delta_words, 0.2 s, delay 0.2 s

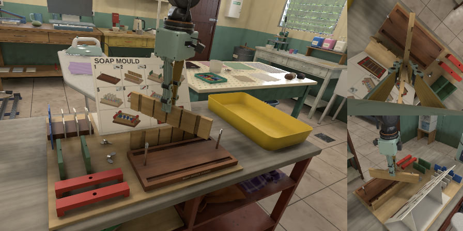R 22 296 672, 0 100 0, -51 0 -86, 15. Camera 484, 6 45 89, 99 -13 0

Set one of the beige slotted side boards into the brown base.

R right 16 up 7 near 33 cw 36 close 6
